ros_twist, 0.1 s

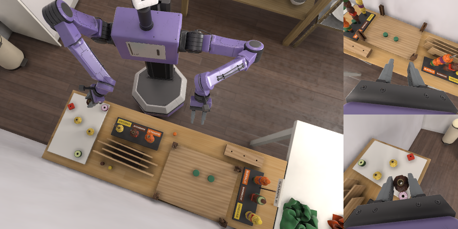R 419 -280 156, 28 -61 -74, -91 -42 0, 40. L 473 301 249, 67 0 -74, 0 -100 0, 39. Base. Camera 701 207 1303, -23 -3 -97, -12 99 0

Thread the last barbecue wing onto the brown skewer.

right_twist: {linear: {x: 0.072, y: 0.180, z: 0.083}, angular: {x: -0.01, y: 0.00, z: 0.62}}
right_gripper: {position: 0.036}
left_twist: {linear: {x: 0.000, y: 0.000, z: 0.000}, angular: {x: 0.00, y: 0.00, z: 0.00}}
left_gripper: {position: 0.039}
cmd_vel: {linear: {x: 0.000, y: 0.000}, angular: {z: 0.00}}
